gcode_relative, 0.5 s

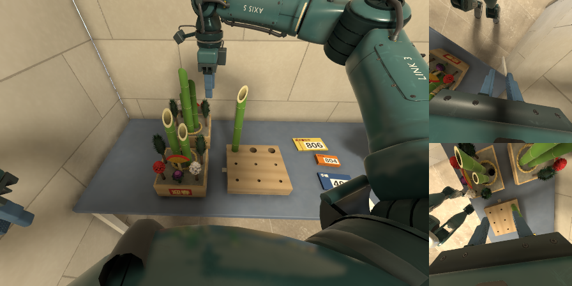R 542 -193 398, 0 0 -100, 88 -47 0, 51. L 320 259 345, 0 -1 -100, 1 100 -1, 24. Base. Head -22 46. Camera 104 -30 637, 64 -26 -72, -38 -93 0

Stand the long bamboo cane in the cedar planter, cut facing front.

T1 G91 G1 X5.4 Y-101.2 Z11.1 A0.0 B-0.3 C1.4 S51.0
